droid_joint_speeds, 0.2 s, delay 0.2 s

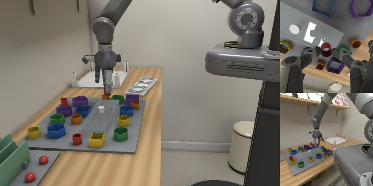R joints -11 41 11 103 -28 42 67, 587 174 124, 4 -4 -100, 70 -71 5, 26, tips 0 -26 176, 30 108 169, 0 24 178, -30 108 169. Torso joints 841. Camera -11 1010 472, 43 -83 -35, -89 -45 -1

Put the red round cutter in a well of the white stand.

[0.46, -0.08, 0.00, 0.17, 0.04, -0.13, -0.48, 0.93, 0.000, 0.000, 0.000, 0.000, 0.000, 0.000, 0.000, 0.000, 0.000, 0.000, 0.000, 0.000, 0.000]
